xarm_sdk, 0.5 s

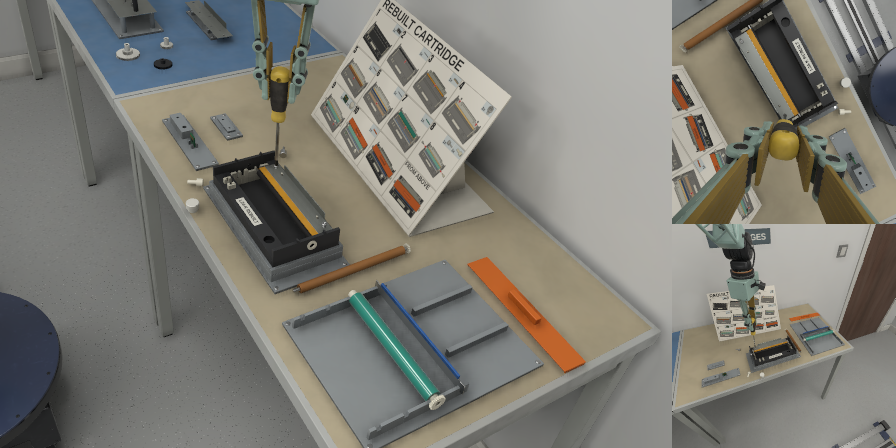R 672 -321 224, 0 0 -100, -79 61 0, 30. Base. Camera 197 -1220 818, 43 62 -66, 86 -50 8
arm.set_servo_cartesian([672.0, -320.6, 223.9, 179.9, 0.0, -127.6])
arm.set_gripper_position(147)
base.move(0.0, 0.0, 0.0)

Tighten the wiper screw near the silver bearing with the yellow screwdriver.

arm.set_servo_cartesian([670.3, -320.2, 219.9, 180.2, 0.0, -175.2])
arm.set_gripper_position(103)
base.move(0.0, 0.1, 0.0)
